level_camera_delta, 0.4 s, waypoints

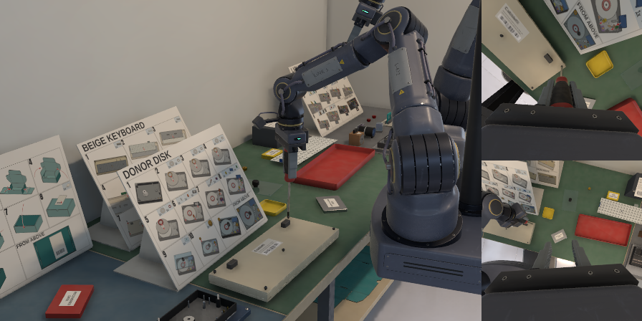R 288 291 1705, -38 92 10, 23 -1 97, 38. L 115 586 1535, 0 100 1, -26 -1 97, 29. Base. Camera 754, -1 34 94, 100 2 0

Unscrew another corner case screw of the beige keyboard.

R500500500 L498502502501401499472
